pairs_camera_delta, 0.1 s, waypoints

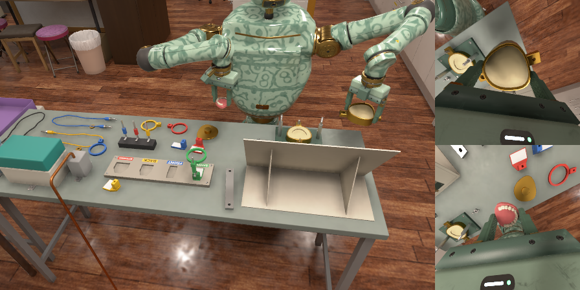R 17 -168 1170, 3 73 68, -89 -29 35, 47. L 503 -113 1088, 4 74 68, 65 49 -58, 96. Base. Camera 855, -4 -74 -67

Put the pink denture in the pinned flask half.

R: position x=+81 y=-4 z=-14 rotation rx=+0.3 ry=+14.7 rz=+12.5 grip=-3 | L: position x=+0 y=-1 z=-1 rotation rx=+0.0 ry=-0.2 rz=-0.2 grip=-10 | base forward=+0 left=+0 turn_left=+0.0
